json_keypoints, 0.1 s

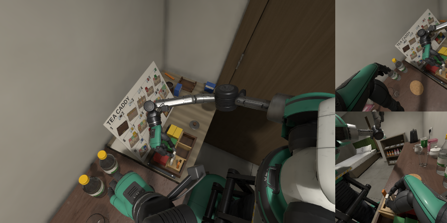R 421 -21 127, -80 2 -60, 1 100 1, 3, tips 15 33 125, 16 58 126, 7 44 67, -10 41 59, -22 41 54. L 429 205 356, 0 0 -100, -96 27 0, 96, tips 15 12 123, 21 -106 124, 4 -106 125, -13 -107 122, -28 -104 102. Base. Camera 346 254 848, 21 -53 -82, -90 -42 4
{"right": {"points": [517.2, -23.0, 199.7, 421.3, -32.4, 127.3, 421.6, -9.4, 127.6], "thumb": [15.3, 33.2, 124.6], "index": [15.8, 58.2, 126.1], "middle": [6.8, 44.3, 67.4], "ring": [-10.0, 41.5, 59.2], "little": [-21.9, 40.5, 53.7]}, "left": {"points": [429.2, 204.2, 475.6, 373.6, 220.4, 355.5, 485.3, 189.0, 355.6], "thumb": [15.1, 12.0, 123.1], "index": [21.1, -105.7, 124.2], "middle": [4.0, -106.2, 125.3], "ring": [-12.5, -106.9, 121.5], "little": [-28.1, -104.4, 102.2]}, "base": [0.0, 0.0, 0.000]}

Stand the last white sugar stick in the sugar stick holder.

{"right": {"points": [517.3, -23.0, 193.5, 421.5, -30.9, 121.0, 421.8, -10.9, 121.2], "thumb": [16.0, 39.1, 123.2], "index": [16.7, 52.3, 125.0], "middle": [6.8, 44.3, 67.5], "ring": [-10.3, 41.4, 58.6], "little": [-21.7, 40.3, 53.1]}, "base": [0.0, 0.1, 0.000]}
